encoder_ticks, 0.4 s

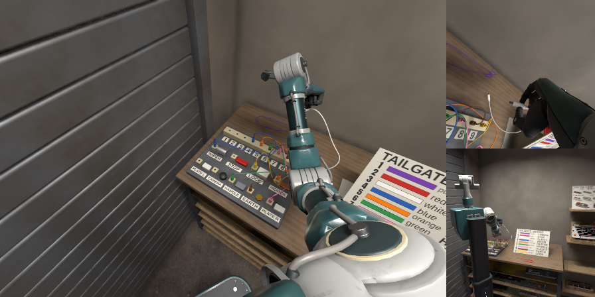R joints 32 29 13 89 -25 -111 26, 475 -532 1123, -34 -13 -93, 34 -94 1, 0, tips 19 35 106, 19 56 107, 7 45 63, -10 42 56, -22 42 51. Torso joints 879. Base. Head -25 52. Camera 122 -37 1594, 56 -26 -79, -42 -91 0
2410,2376,2197,3058,1762,791,2339,0,19,35,106,19,56,107,7,45,63,-10,42,56,-22,42,51,879,0,0,2048,1763,2639

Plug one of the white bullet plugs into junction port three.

2433,2345,2013,3000,1743,862,2229,0,20,53,95,22,41,98,7,45,63,-10,42,57,-22,41,51,879,0,0,2048,1764,2639
